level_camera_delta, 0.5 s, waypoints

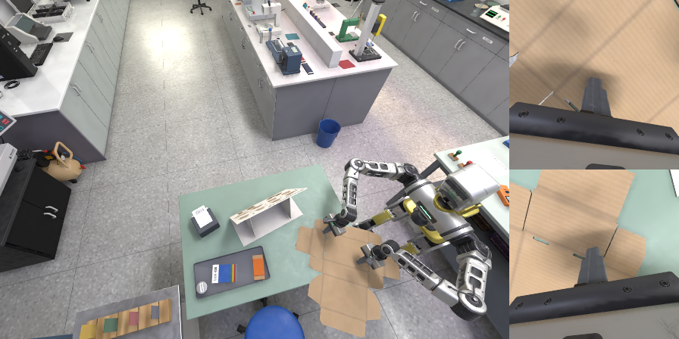R 382 1203 380, -32 94 -10, -31 0 95, 0. L 539 1224 226, -34 94 -11, -31 0 95, 0. Base. Camera 1241, -1 83 55, 100 1 0

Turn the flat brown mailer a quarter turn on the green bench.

R440523481500500501501 L501507498499500499500 B500500500
